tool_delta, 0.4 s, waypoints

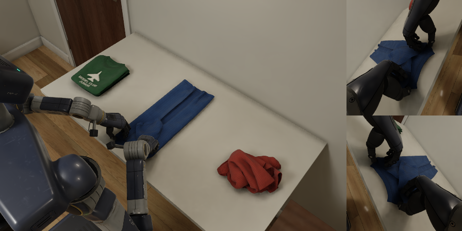R -115 1081 695, 1 100 1, 19 -2 98, 24, tips 15 28 125, 21 67 125, 4 67 125, -13 63 122, -28 65 109. L -225 1080 785, 2 100 0, -96 2 -29, 25, tips 16 -27 124, 21 -67 125, 4 -66 125, -13 -64 122, -28 -66 109. Base. Camera 1897, 0 77 64, 100 0 0

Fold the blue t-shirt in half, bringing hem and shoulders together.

R496503505502500500486t500508500i500492500m500494500r500490499l501492500 L497498504498499500487t500494500i500508500m500507500r500510500l500508500 B500500500
